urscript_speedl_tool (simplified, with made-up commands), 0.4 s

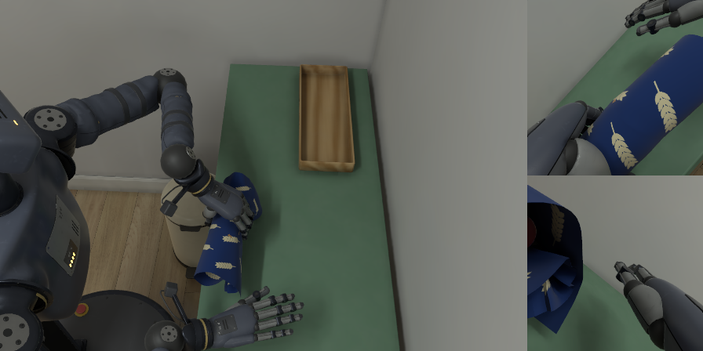R 2 1052 411, 49 85 21, 82 -53 21, 30, tips 55 104 75, 27 143 96, 4 154 102, -17 145 97, -39 121 88. L -76 1023 626, 0 100 0, -95 0 30, 57, tips 18 -12 124, 19 -91 126, 4 -78 127, -13 -81 122, -28 -88 109. Base. Camera 1107, 1 79 61, 100 -1 0

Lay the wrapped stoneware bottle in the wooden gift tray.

right: speedl(in_tool([0.000, 0.000, 0.000, 0.00, 0.00, 0.00]), a=5)
right: rq_move(177)
right: set_thumb([0.000, 0.000, 0.000])
right: set_index([0.000, 0.000, 0.000])
right: set_middle([0.000, 0.000, 0.000])
right: set_ring([0.000, 0.000, 0.000])
right: set_little([0.000, 0.000, 0.000])
left: speedl(in_tool([0.000, 0.000, 0.000, 0.00, 0.00, 0.00]), a=5)
left: rq_move(141)
left: set_thumb([0.000, 0.000, 0.000])
left: set_index([0.000, 0.000, 0.000])
left: set_middle([0.000, 0.000, 0.000])
left: set_ring([0.000, 0.000, 0.000])
left: set_little([0.002, 0.008, 0.000])
set_base([0.011, 0.000, -0.023])
